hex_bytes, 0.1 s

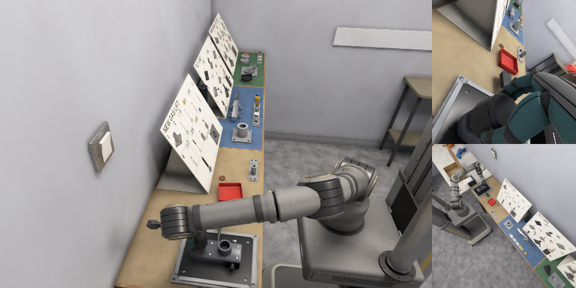R -44 710 517, 0 100 1, 44 -1 90, 47, tips 12 7 104, 21 66 105, 6 67 105. Base. Camera 807, 1 61 80, 100 -1 0

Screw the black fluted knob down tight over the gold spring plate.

800800800800800800999800800800800800800800800800800800800
